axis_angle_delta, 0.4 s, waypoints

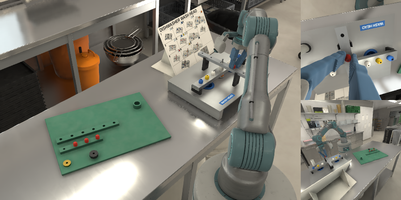R 599 -376 171, 1 13 -99, 15 98 13, 16. Base. Camera -420 552 1041, 70 -32 -64, -42 -91 1

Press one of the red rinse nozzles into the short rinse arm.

position: -0.3 0.0 -0.8; rotation: 0.00 -0.02 1.00 18.4; gripper: 0.0
base: 0.0 0.1 0.0
